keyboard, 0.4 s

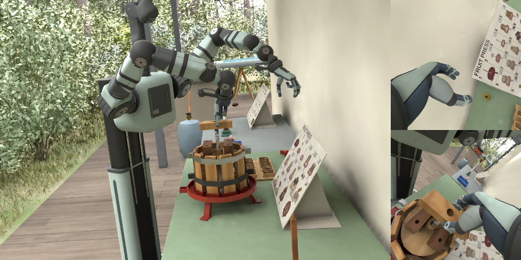R 51 348 1491, -17 99 2, 5 -1 100, 34, tips 14 14 105, 20 61 105, 5 60 105, -8 36 47. L 361 300 1678, 0 100 1, -83 0 55, 54, tips 13 -6 104, 20 -73 106, 5 -72 106, -8 -34 55. Base. Camera 686, -2 24 97, 99 10 0

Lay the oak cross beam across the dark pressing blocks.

R> d1 f9 x15
